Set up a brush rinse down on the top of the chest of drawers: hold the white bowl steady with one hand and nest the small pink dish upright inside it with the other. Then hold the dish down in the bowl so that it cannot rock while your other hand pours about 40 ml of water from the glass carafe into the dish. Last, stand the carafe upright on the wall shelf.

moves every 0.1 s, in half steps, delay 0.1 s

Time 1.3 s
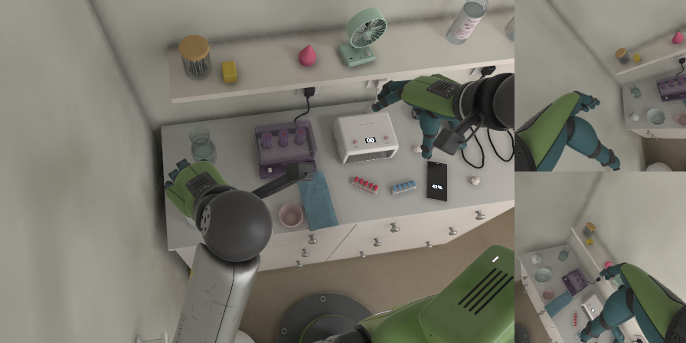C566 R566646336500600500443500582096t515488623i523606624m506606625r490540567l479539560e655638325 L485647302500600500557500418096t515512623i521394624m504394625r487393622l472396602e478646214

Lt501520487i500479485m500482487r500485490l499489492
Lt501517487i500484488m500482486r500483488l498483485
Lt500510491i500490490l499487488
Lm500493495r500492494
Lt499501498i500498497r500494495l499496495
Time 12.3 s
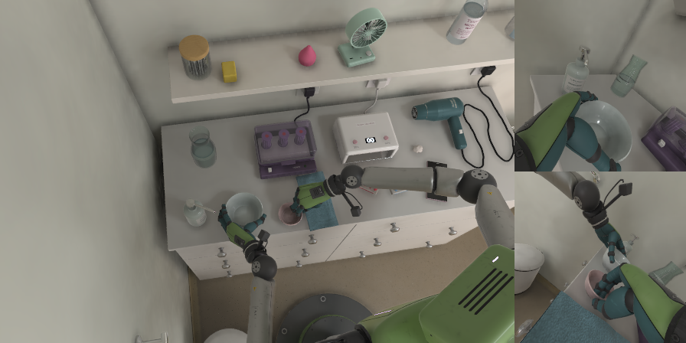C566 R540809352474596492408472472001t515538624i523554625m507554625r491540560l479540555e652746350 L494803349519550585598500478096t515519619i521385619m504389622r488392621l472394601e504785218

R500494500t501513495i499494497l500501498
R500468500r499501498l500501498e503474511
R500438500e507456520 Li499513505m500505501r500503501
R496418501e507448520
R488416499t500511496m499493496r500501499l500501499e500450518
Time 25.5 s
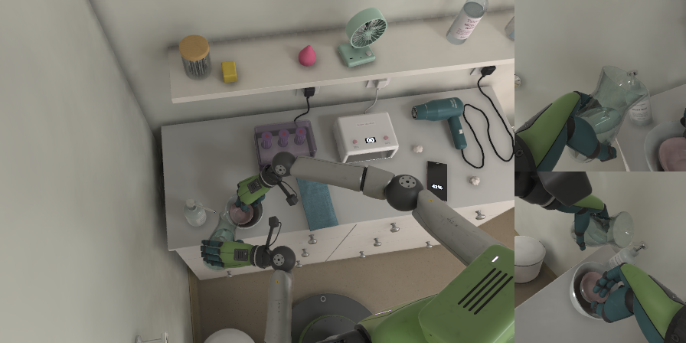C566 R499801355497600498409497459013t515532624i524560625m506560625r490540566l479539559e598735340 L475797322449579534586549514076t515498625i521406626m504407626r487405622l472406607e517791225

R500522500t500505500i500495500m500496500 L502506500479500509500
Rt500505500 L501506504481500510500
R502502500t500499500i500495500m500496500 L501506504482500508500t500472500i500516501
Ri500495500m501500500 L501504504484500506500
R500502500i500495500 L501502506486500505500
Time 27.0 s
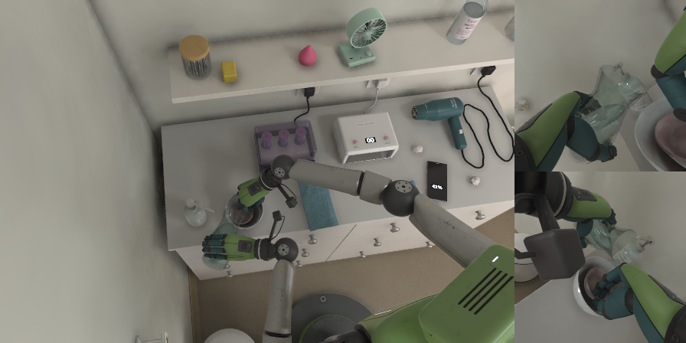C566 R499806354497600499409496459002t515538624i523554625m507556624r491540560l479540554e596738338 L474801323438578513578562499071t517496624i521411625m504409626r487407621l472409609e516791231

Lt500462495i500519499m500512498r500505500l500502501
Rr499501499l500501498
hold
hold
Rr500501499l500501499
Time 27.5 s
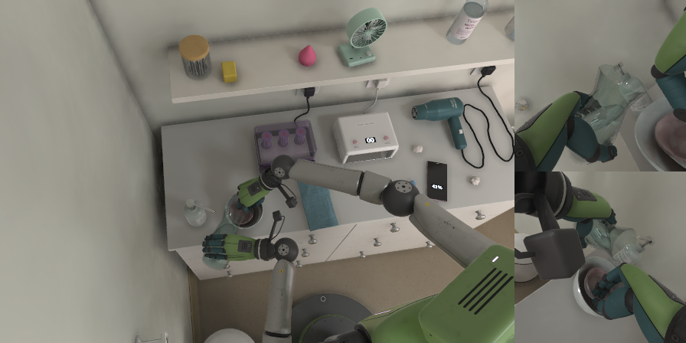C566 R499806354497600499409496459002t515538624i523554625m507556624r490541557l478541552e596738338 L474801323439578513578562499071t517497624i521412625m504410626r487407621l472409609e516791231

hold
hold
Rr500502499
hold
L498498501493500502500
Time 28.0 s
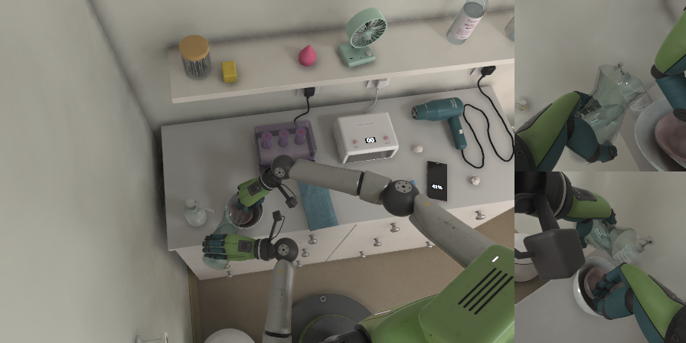C566 R499806354497600499409496459002t515538624i523554625m507556624r490542556l478542551e596738338 L474801323439578513578562499071t517497624i521412625m504410626r487407621l472409609e516791231

L494498507482500508500
L493492511474500512500
L498480508472500512500
L501478502479500509500e486496517
L502484500488500505500
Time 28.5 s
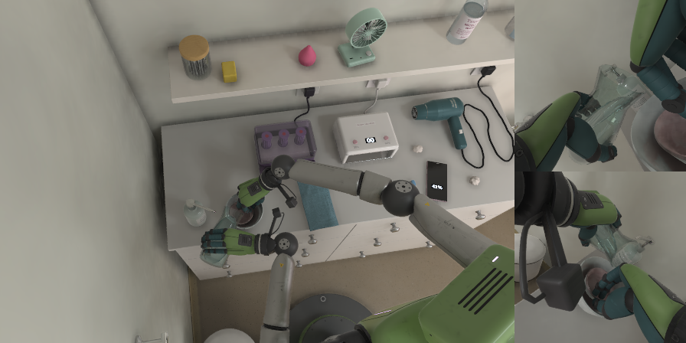C566 R499806354497600499409496459002t515538624i523554625m507556624r490543556l478542551e596738338 L473799324432573499573567487071t517497624i521412625m504410626r487407621l472409609e514791236

L502492500493500502500
L502494500
hold
hold
L500496500498500501500
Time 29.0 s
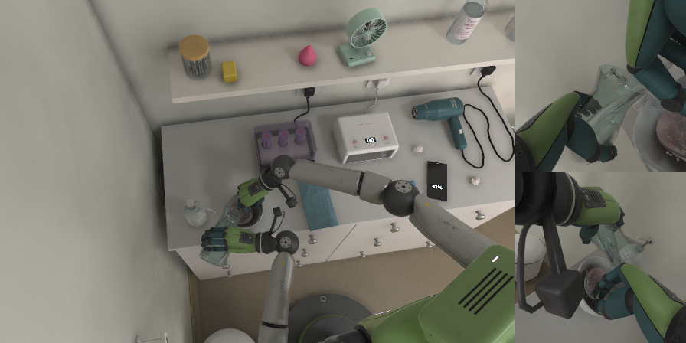C566 R499806354497600499409496459002t515538624i523554625m507556624r490543556l478542551e596738338 L473797324430572496571568484071t517497624i521412625m504410626r487407621l472409609e513791237

L500494500
hold
L502494500498500500500
L502500500503500497500
L502510500512500495500
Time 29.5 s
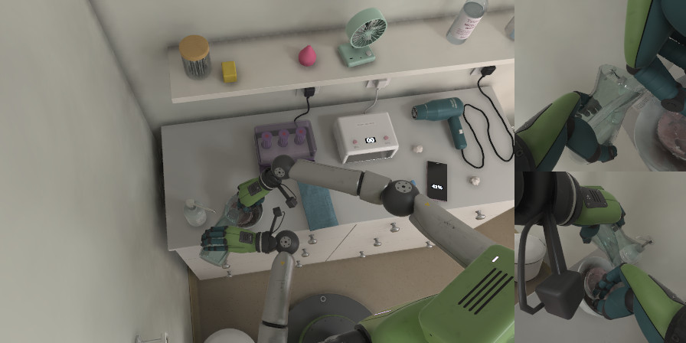C566 R499806354497600499409496459002t515538624i523554625m507556624r490543556l478542551e596738338 L473797324430571495571569483071t517497624i521412625m504410626r487407621l472409609e512791237

L500516498518500492500
L501516496519500490500
L501512496516500492500
L500506498510500494500
L500502498505500497500
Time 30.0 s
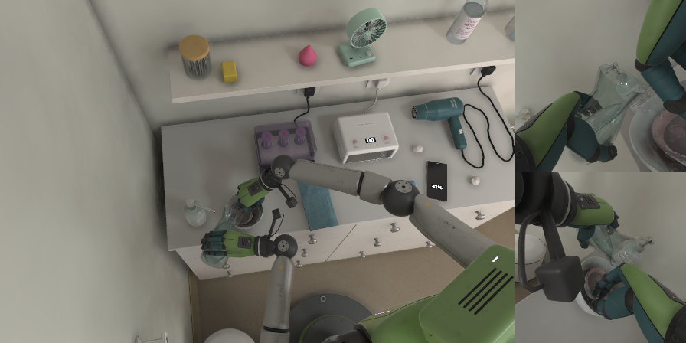C566 R499806354497600499409496459002t515538624i523554625m507556624r490543556l478542551e596738338 L473801324435576506575565493071t517497624i521412625m504410626r487407621l472409609e514791234

hold
hold
hold
hold
hold
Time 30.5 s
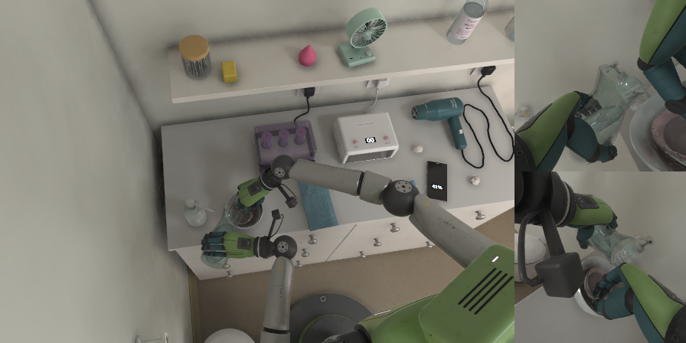C566 R499806354497600499409496459002t515538624i523554625m507556624r490543556l478542551e596738338 L473802324436576507576565494071t517497624i521412625m504410626r487407621l472409609e514791234

Lr501505500l502502501
hold
hold
hold
hold
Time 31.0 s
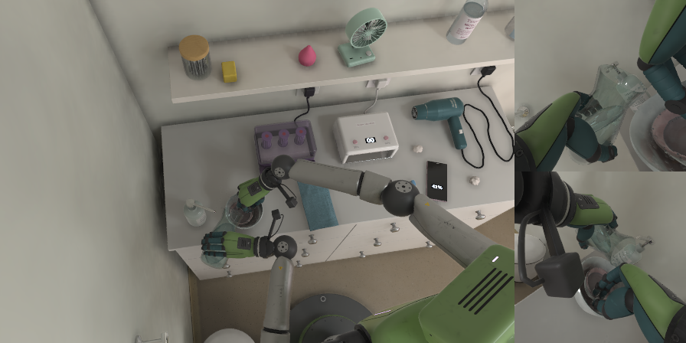C566 R499806354497600499409496459002t515538624i523554625m507556624r490543556l478542551e596738338 L473802324436576507576565494071t518497624i521412625m504410626r487407621l472410609e514791234

hold
hold
hold
hold
hold
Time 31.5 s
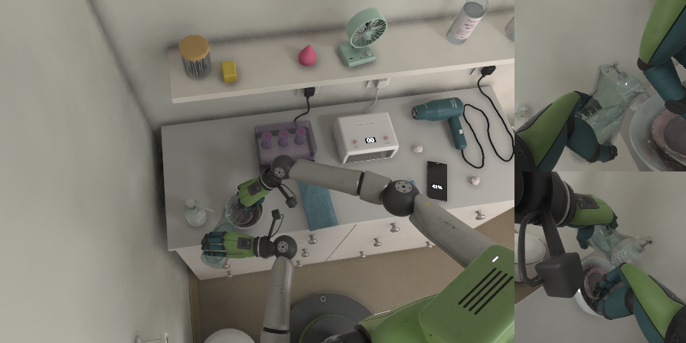C566 R499806354497600499409496459002t515538624i523554625m507556624r490543556l478542551e596738338 L473802324436576507576565494071t518497624i521412625m504410626r487407621l472410609e514791234

hold
hold
hold
hold
hold
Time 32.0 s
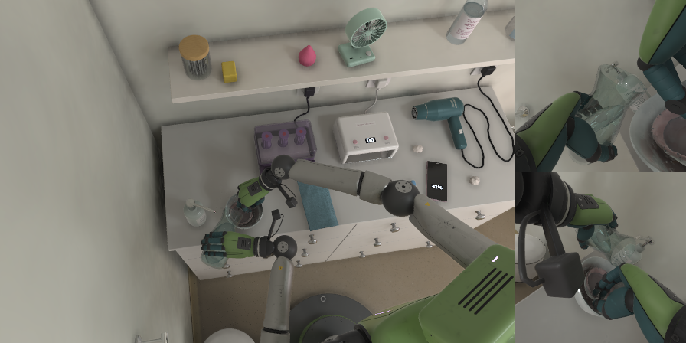C566 R499806354497600499409496459002t515538624i523554625m507556624r490543556l478542551e596738338 L473802324436576507576565494071t518497624i521412625m504410626r487407621l472410609e514791234

hold
hold
hold
hold
Lt499462495l500501500
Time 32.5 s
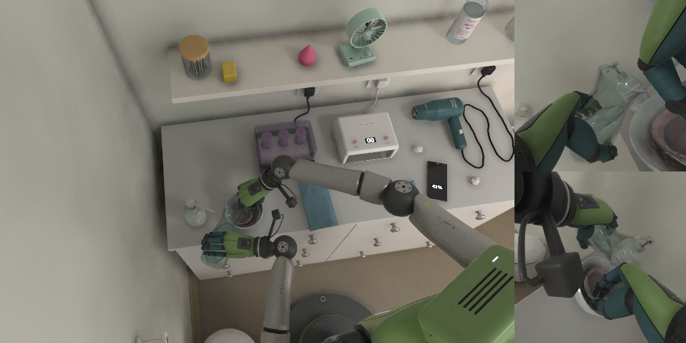C566 R499806354497600499409496459002t515538624i523554625m507556624r490543556l478542551e596738338 L473802324436576507576565494071t518497624i521412625m504410626r487407621l472410609e514791234

hold
hold
hold
hold
hold
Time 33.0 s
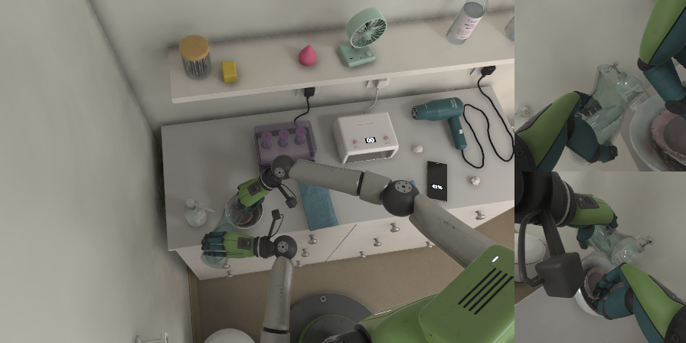C566 R499806354497600499409496459002t515538624i523554625m507556624r490543556l478542551e596738338 L473802324436576507576565494071t518497624i521412625m504410626r487408621l472410609e514791234

hold
hold
L500490500491500504500
L501482502484500508500
L501478502481500510500
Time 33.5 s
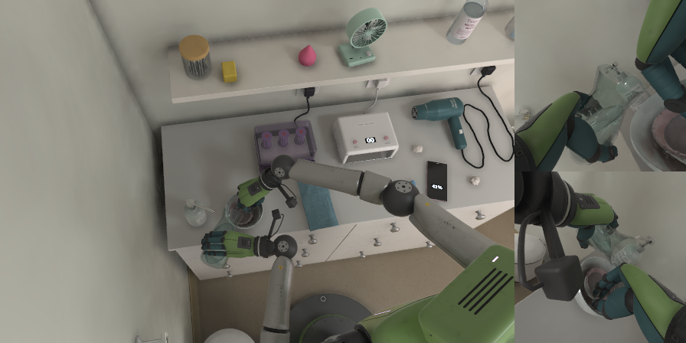C566 R499806354497600499409496459002t515538624i523554625m507556624r490543556l478542551e596738338 L473800324434575504574566492071t518497624i521412625m504410626r487408621l472410609e514791234

L501478502482500508500
L501484502486500505500
L502492500t497462495m501511499r500505500l502500500
L502502499505500497500
L500510498514500493500
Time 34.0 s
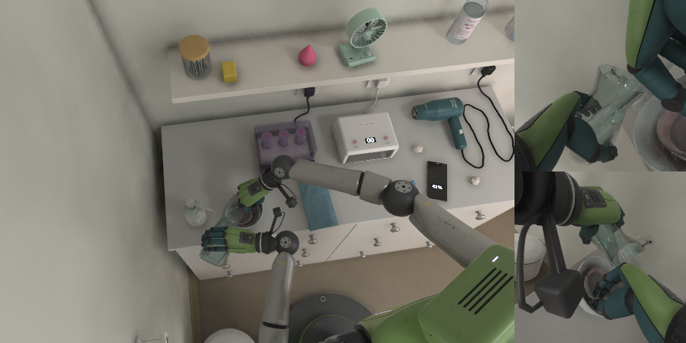C566 R499806354497600499409496459002t515538624i523554625m507556624r490543556l478542551e596738338 L473797324430571497571569484071t517497624i521412625m504410626r487408621l472410609e513791237

L499516498517500490500
L499516496516500492500e500500484
L501508496514500493500e497498487
L500502498509500496500
hold
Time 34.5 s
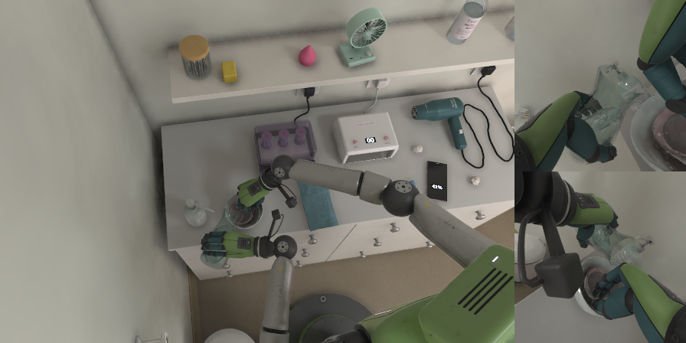C566 R498806354497600499409496459002t515538624i523554625m507556624r490543556l478542551e596738338 L473801324435576507576565494071t516497624i521412625m505410626r487407621l473409609e514791234

Lt500462495l500502501
hold
hold
hold
hold
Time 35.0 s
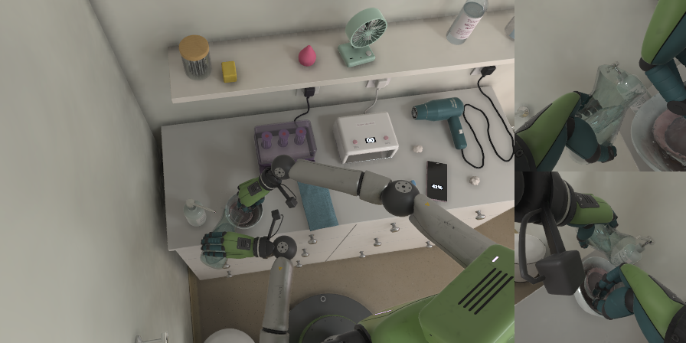C566 R499806354497600499409496459002t515538624i523554625m507556624r490543556l478542551e596738338 L473801324435576508576565494071t517497624i521412625m505410626r487407621l472409609e514791233

hold
hold
hold
hold
Lt501462495m500511498
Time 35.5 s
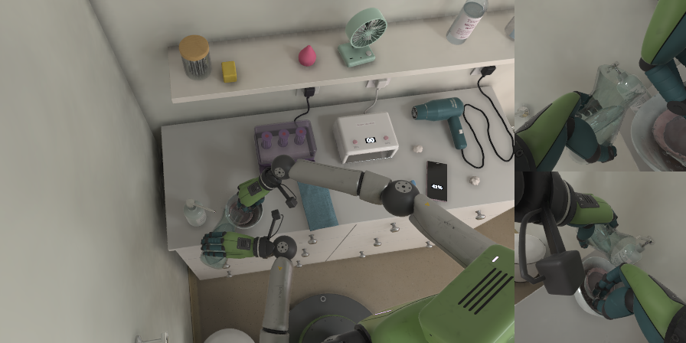C566 R499806354497600499409496459002t515538624i523554625m507556624r490543556l478542551e596738338 L473801324435576508576565494071t517497624i521412625m505410626r487407621l472409609e514791233

hold
hold
hold
hold
hold
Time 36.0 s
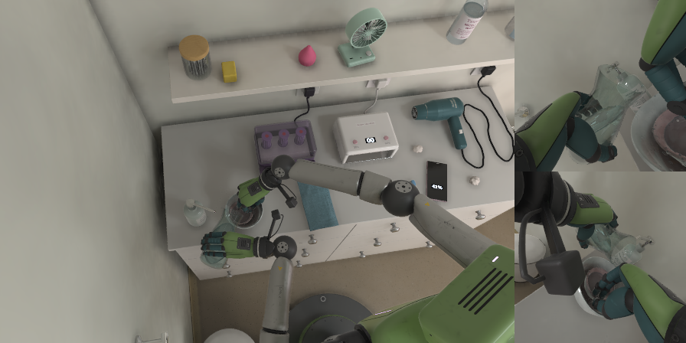C566 R499806354497600499409496459002t515538624i523554625m507556624r490543556l478542551e596738338 L473801324435576508576565494071t517497624i521412625m504410626r487407621l472409609e514791233

hold
hold
hold
hold
hold
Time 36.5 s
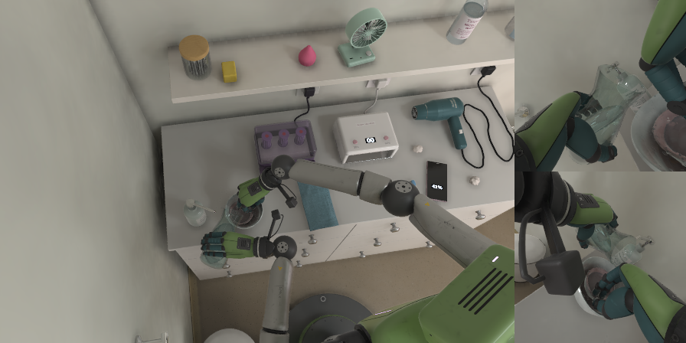C566 R499806354497600499409496459002t515538624i523554625m507556624r490543556l478542551e596738338 L473801324435576508576565494071t517497624i521412625m504410626r487407621l472409609e514791233

hold
hold
hold
hold
hold
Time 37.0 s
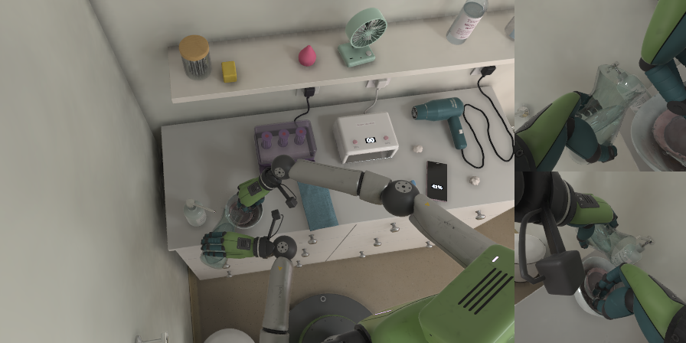C566 R499806354497600499409496459002t515538624i523554625m507556624r490543556l478542551e596738338 L473801324435576508576565494071t517497624i521412625m504410626r487407621l472409609e514791233

hold
hold
hold
hold
hold
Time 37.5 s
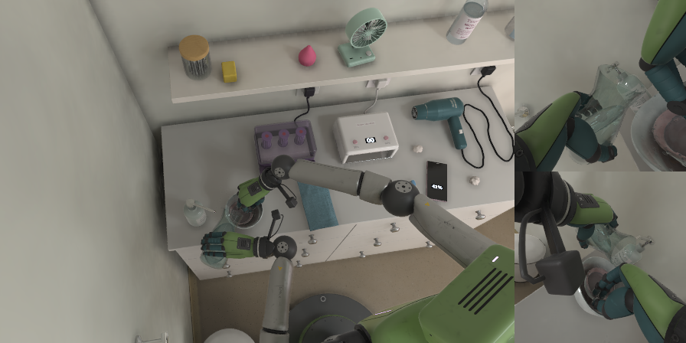C566 R499806354497600499409496459002t515538624i523554625m507556624r490543556l478542551e596738338 L473801324435576508576565494071t517497624i521412625m504410626r487407621l472409609e514791233

hold
hold
hold
hold
hold
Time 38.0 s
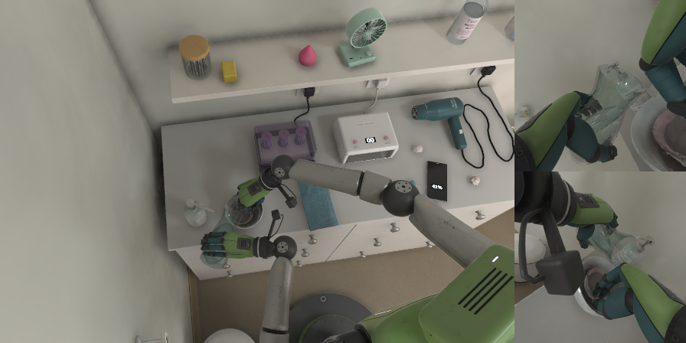C566 R499806354497600499409496459002t515538624i523554625m507556624r490543556l478542551e596738338 L473801324435576508576565494071t517497624i521412625m504410626r487407621l472409609e514791233

hold
hold
hold
hold
hold
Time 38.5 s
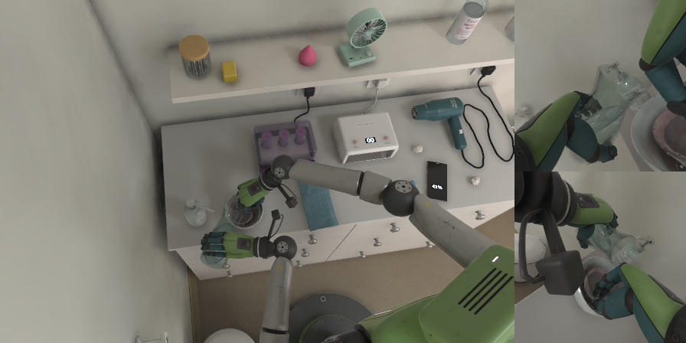C566 R499806354497600499409496459002t515538624i523554625m507556624r490543556l478542551e596738338 L473801324435576508576565494071t517497624i521412625m504410626r487407621l472409609e514791233

hold
hold
hold
hold
hold
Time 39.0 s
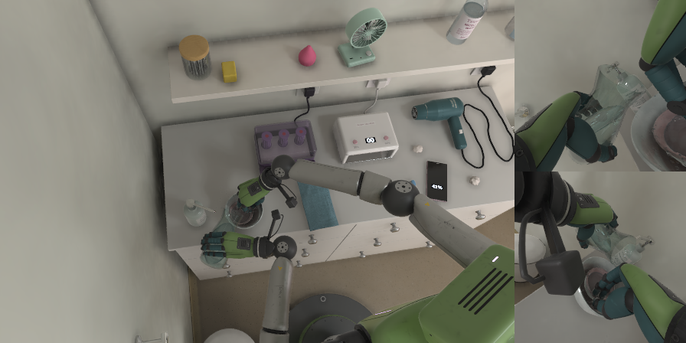C566 R499806354497600499409496459002t515538624i523554625m507556624r490543556l478542551e596738338 L473801324435576508576565494071t517497624i521412625m504410626r487407621l472409609e514791233

hold
hold
hold
hold
hold
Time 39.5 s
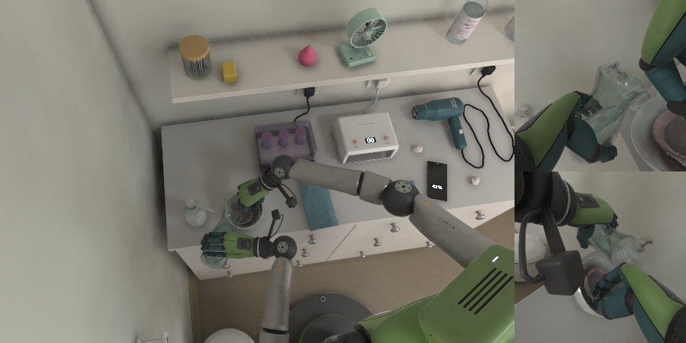C566 R499806354497600499409496459002t515538624i523554625m507556624r490543556l478542551e596738338 L473801324435576508576565494071t517497624i521412625m504410626r487407621l472409609e514791233

hold
hold
hold
hold
hold
